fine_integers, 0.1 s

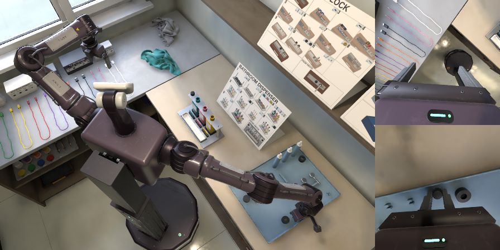R 197 -752 798, 0 0 -100, -74 67 0, 25. L 398 441 1180, 0 0 -100, 0 -100 0, 110. Base. Camera -271 -475 2190, 44 28 -86, 44 -89 -6
19724,-75172,79832,12674,-28745,-9,2484,39843,44143,118024,31414,12,-36,11000,0,0,0

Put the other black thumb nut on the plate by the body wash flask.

19690,-75113,80603,12675,-28744,-10,43,39842,44158,118019,31410,13,-34,11000,2,-7,2
